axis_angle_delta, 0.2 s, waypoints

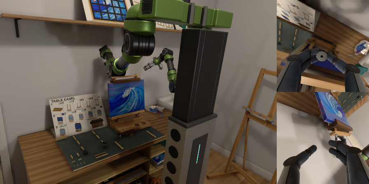R 653 -315 486, 42 69 -58, -68 67 31, 30, tips 0 -25 146, 12 23 146, -12 23 146. L 725 -28 417, -13 -7 -99, 33 -94 2, 19, tips 0 17 144, 12 -18 146, -12 -18 146. Base. Camera -619 762 773, 75 -59 -29, -61 -79 6

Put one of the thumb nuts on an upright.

right position: 0.0 0.0 0.0; gripper: 3.0; thumb: 0.0 0.0 0.0; index: 0.0 0.0 0.0; middle: 0.0 0.0 0.0
left position: -0.8 -6.6 3.8; rotation: 1.00 0.05 0.00 1.1; gripper: 0.4; thumb: 0.0 -1.8 -0.7; index: 0.0 1.8 -0.7; middle: 0.0 1.7 -0.7
base: 0.0 0.0 0.0
